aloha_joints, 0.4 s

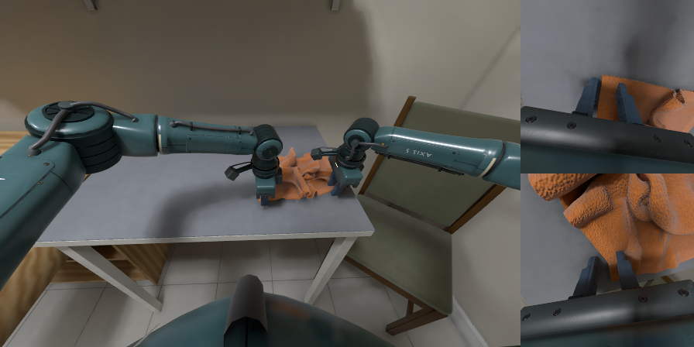R joints 87 52 -95 98 -100 77 -42, 507 -257 188, 15 -1 -99, 99 -1 15, 27. L joints 95 6 -106 83 90 -73 -14, 480 -35 187, 13 0 -99, 99 -2 13, 28. Torso joints 297. Base. Head -3 41. Camera 112 -4 605, 75 -4 -66, -5 -100 0
[1.665, 0.103, -1.856, 1.445, 1.572, -1.275, -0.241, 0.26, 1.520, 0.900, -1.661, 1.715, -1.740, 1.350, -0.725, 0.25, 0.297, 0.000, 0.000, 0.000, -0.052, 0.722]

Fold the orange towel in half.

[1.670, 0.103, -1.872, 1.464, 1.520, -1.248, -0.205, 0.17, 1.511, 0.913, -1.662, 1.733, -1.781, 1.311, -0.709, 0.17, 0.297, 0.000, 0.000, 0.000, -0.051, 0.722]
